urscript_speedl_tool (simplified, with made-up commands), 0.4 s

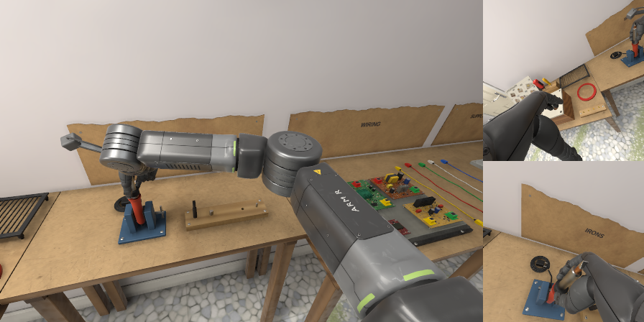R -271 394 449, -26 97 -1, -4 0 100, 22, tips 14 27 124, 24 62 126, 7 66 126, -10 43 56, -22 41 51. L -529 166 -41, 0 100 0, 51 0 -86, 96, tips 15 12 123, 21 -106 124, 4 -106 125, -13 -107 122, -28 -104 102. Base. Head -31 28. Camera 558, 3 54 84, 100 -5 0

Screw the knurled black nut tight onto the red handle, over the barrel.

right: speedl(in_tool([-0.002, 0.000, 0.000, -0.44, 0.01, 1.62]), a=5)
right: rq_move(237)
right: set_thumb([0.000, 0.000, 0.000])
right: set_index([0.000, 0.000, 0.000])
right: set_middle([0.000, 0.000, 0.000])
right: set_ring([0.000, 0.000, 0.000])
right: set_little([0.000, 0.000, 0.000])
left: speedl(in_tool([-0.001, 0.000, 0.000, 0.00, 0.00, 0.00]), a=5)
left: rq_move(0)
left: set_thumb([0.000, 0.000, 0.000])
left: set_index([0.000, 0.000, 0.000])
left: set_middle([0.000, 0.000, 0.000])
left: set_ring([0.000, 0.000, 0.000])
left: set_little([0.000, 0.000, 0.000])
set_base([0.000, 0.000, 0.000])
set_head([0.00, 0.00])
